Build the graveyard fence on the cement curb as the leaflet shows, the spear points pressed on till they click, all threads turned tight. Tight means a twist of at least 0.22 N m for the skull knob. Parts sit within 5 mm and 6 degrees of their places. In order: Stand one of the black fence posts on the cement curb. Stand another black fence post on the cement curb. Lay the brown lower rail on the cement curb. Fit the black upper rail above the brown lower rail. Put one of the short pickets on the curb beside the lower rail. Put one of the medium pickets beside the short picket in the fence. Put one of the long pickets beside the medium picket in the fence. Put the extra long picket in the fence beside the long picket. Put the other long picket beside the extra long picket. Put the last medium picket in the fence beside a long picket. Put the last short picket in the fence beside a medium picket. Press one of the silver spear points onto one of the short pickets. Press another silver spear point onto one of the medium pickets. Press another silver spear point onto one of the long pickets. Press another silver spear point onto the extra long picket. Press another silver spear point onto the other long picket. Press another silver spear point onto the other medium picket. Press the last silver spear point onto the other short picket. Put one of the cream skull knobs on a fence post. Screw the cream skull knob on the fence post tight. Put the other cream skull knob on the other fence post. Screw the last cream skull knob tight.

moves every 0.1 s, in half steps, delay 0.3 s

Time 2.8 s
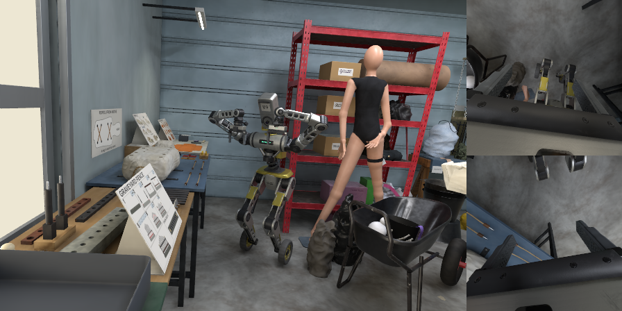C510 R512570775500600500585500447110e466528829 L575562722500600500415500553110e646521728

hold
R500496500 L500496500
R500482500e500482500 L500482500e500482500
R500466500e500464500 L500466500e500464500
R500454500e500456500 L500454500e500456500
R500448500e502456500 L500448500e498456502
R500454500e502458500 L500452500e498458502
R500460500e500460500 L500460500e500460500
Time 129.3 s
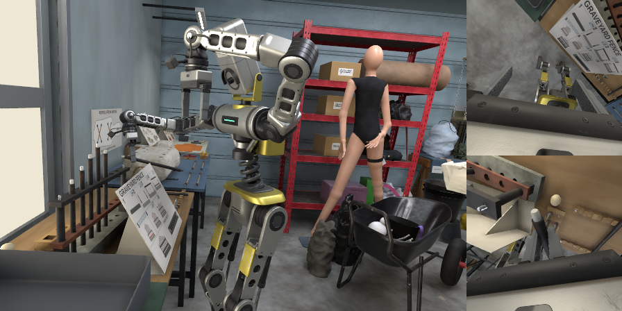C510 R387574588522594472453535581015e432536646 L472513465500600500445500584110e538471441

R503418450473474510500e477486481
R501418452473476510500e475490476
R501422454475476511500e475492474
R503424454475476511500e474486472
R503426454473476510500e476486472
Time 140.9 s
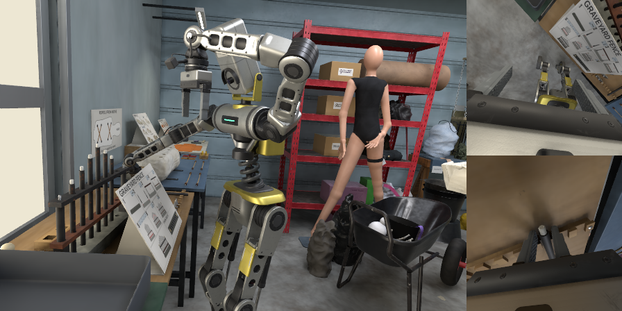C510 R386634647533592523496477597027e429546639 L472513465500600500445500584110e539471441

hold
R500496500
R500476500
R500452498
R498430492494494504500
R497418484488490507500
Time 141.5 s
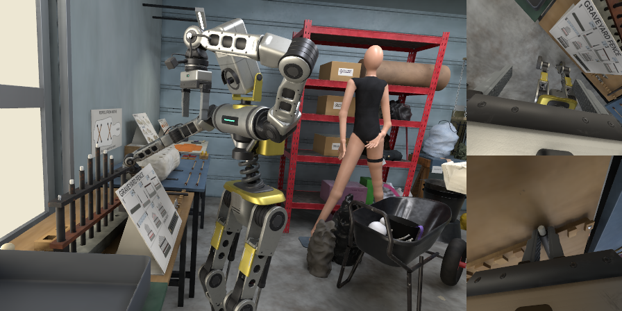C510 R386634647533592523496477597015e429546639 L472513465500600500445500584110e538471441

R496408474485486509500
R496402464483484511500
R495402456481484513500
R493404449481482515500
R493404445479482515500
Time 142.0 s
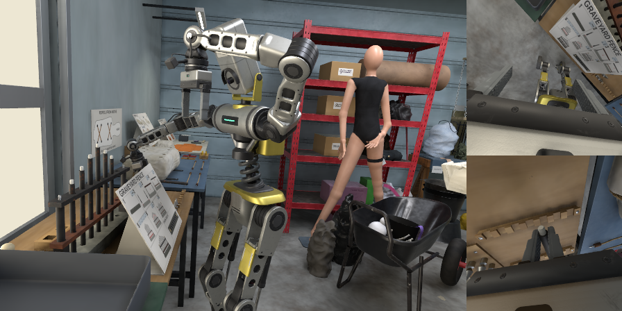C510 R385612642525595518488485598015e433530649 L472513465500600500445500584110e538471441

R493406443479480515500
R492408439479480515500
R494410438477480515500
R494410434477478517500e527470510
R496412434477478519500
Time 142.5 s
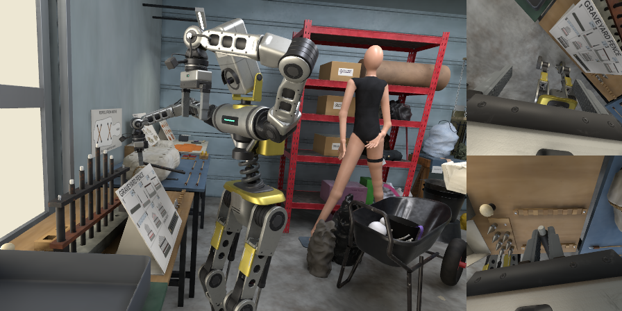C510 R384586628509600503472500596015e439508655 L472513465500600500445500584110e538471441

R498416432477478517500
R498418432477478517500
R498422432477478517500
R498422434477478517500
R500426434475478519500
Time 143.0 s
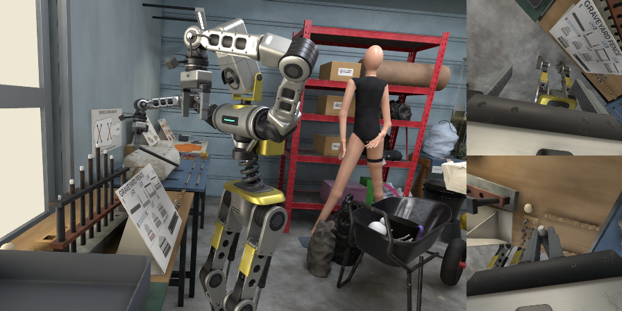C510 R383562609494598481452514587015e446499657 L472513465500600500445500584110e538471441

R502428434475478519500
R502430436477478519500
R502434436477476517500
R504436436477476517500
R504438438477478519500
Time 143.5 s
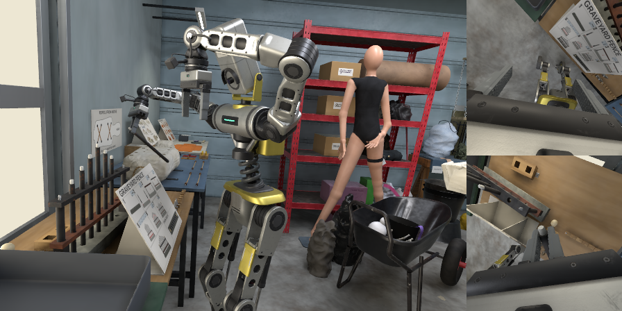C510 R383541591484589458432521570015e448500659 L472513465500600500445500584110e538471441

R504440438477478519500
R504442438477478517500
R502446438477478517500
R502448438475478519500
R502452438475478519500
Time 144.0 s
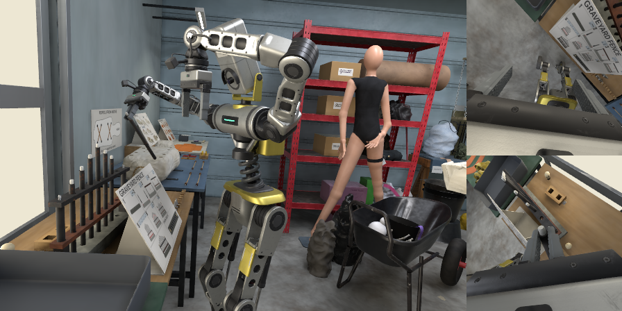C510 R384523574482575436415521548015e443507657 L472513465500600500445500584110e538471441

R502456438477478519500
R500460436477478519500
R500466434477478517500
R500478436477478517500
R500492440477478519500
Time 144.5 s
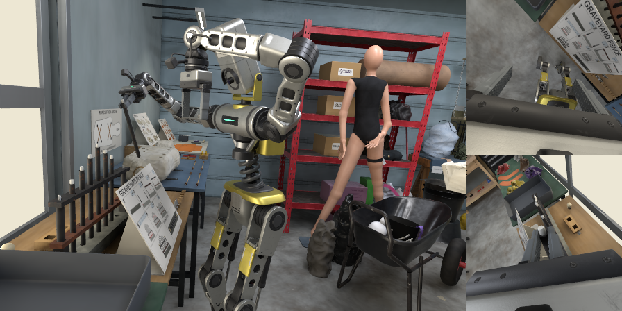C510 R385510557487555418404514525015e432518650 L472513465500600500445500584110e539471441

R501516456481482515500
R501536476485488511500
R502544492492492506500
R502540498
R500522500
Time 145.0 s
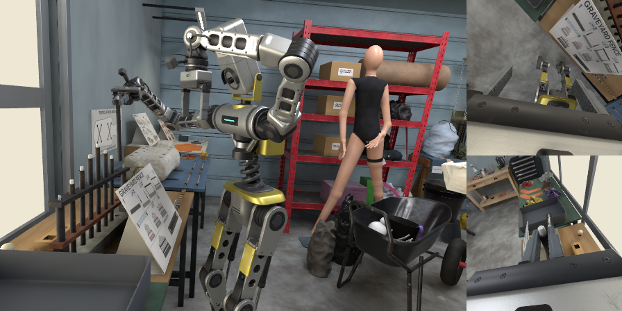C510 R385509541497537407400502504015e423529640 L472513465500600500445500584110e539471441

hold
hold
R500504500
R498510498500498500500
R498510498
R498512498
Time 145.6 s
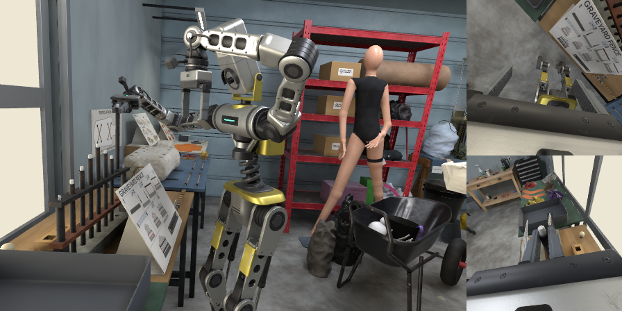C510 R386515541498534406400500502015e426531642 L472513465500600500445500584110e538471441

R500510500
R500512500
R500520500
R500530500e511498513
R500538502
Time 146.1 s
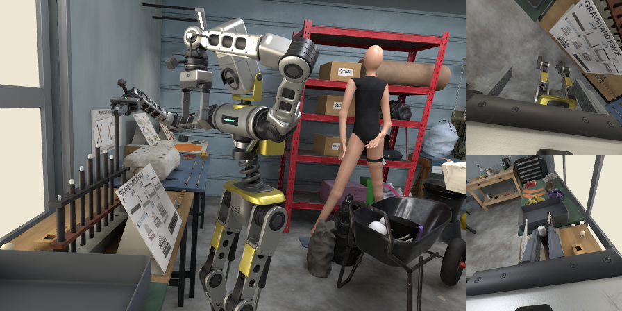C510 R385518541499534406400500501015e426532642 L472513465500600500445500584110e538471441

R502546502
R500558500
R500568500
R500574500
R500574500
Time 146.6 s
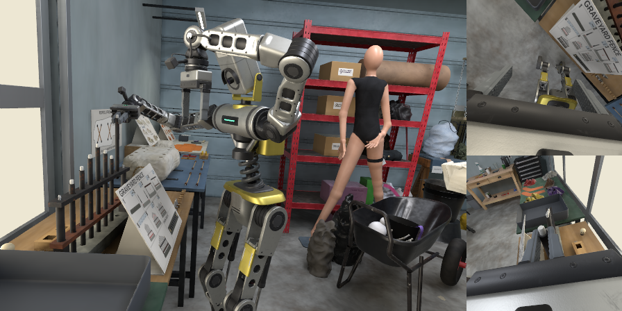C510 R385527541499534406400500501015e429532645 L472513465500600500445500584110e538471441

R502576500500500498500
R502576500
R500574500
R500572500
R500562500
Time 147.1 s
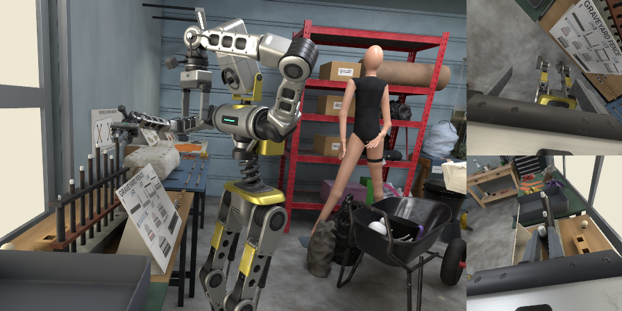C510 R385547541499534406400500501015e433538646 L472513465500600500445500584110e538471441

R500552500
R500542500
R502534500
R502528500
R500522500
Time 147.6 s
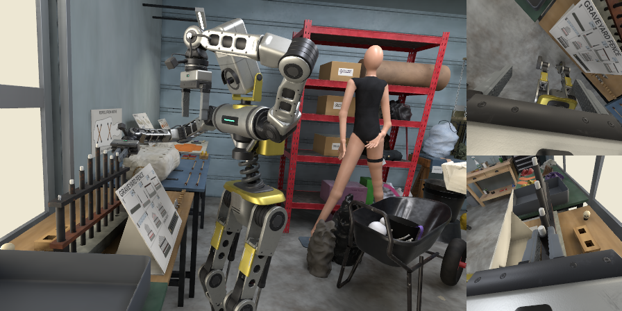C510 R385565541500534406400501501015e435547645 L472513465500600500445500584110e538471441

R500512500
R500504500
hold
hold
R500500500500500500512
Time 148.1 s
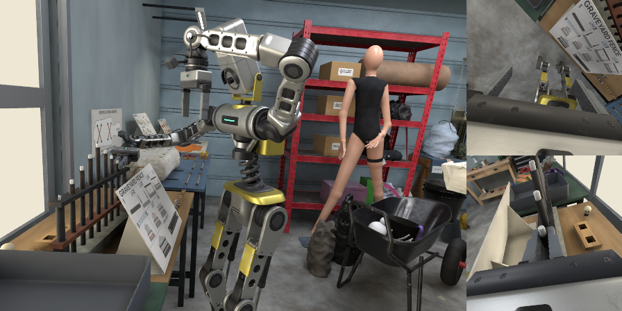C510 R386572541499534406400501501015e437550643 L472513465500600500445500584110e538471441

hold
hold
hold
R499496512
R500488534
R495480554
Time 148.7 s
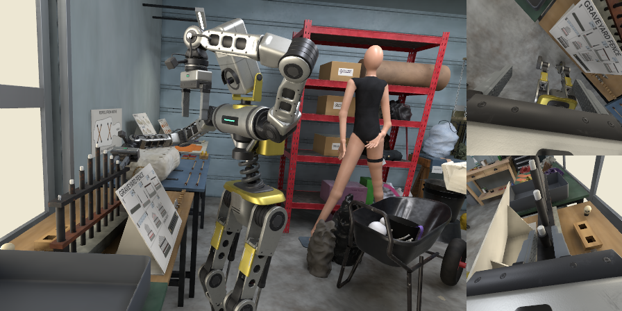C510 R386572541499534406400501501027e437551643 L472513465500600500445500584110e538471441

R482474563
R480478571
R491486584
R519496583e554502531
R552510575e581534527
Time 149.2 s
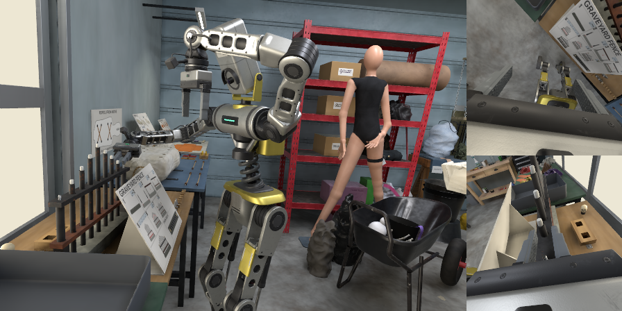C510 R384568551499534406400501501027e440545649 L472513465500600500445500584110e538471441

R574526567502500500500
R585536557510502499500
R585540547520504497505
R580544539528506496500e587498517
R572548532532508496500e580508505
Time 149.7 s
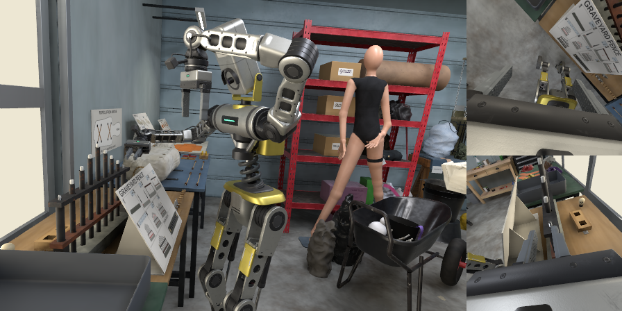C510 R392569572499535406400500501027e456548657 L472513465500600500445500584110e538471441

R566548528534508496500e572516494
R563548526536506494500e565518490
R559548524536506494500e557520485
R555550519536508496500e553522481
R555554517536508496500e551524479
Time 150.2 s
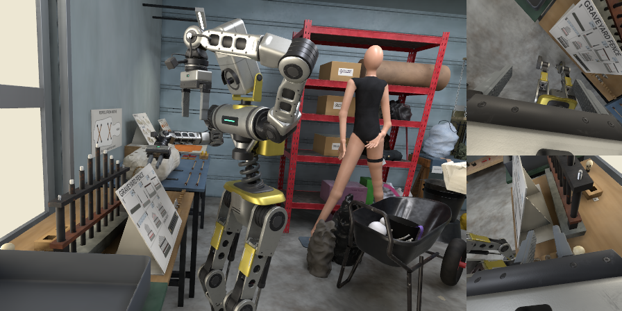C510 R412581583495558418400502508032e480550660 L472513465500600500445500584110e538471441

R555558515536508494500e550528473
R555562513534508494500e548532465
R552566509534508496500e544526467
R552572505532506496500e535512478
R540570500524504497500e523506485
